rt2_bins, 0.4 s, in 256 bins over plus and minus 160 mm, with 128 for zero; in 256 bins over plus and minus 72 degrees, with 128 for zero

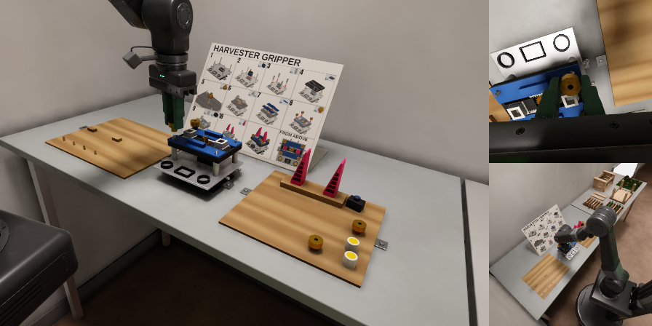R 484 -130 131, 0 0 -100, 41 91 0, 24. Base. Camera -116 -477 399, 85 24 -47, 31 -95 7

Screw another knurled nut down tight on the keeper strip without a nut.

0 129 129 124 128 128 129 255 128 128 128
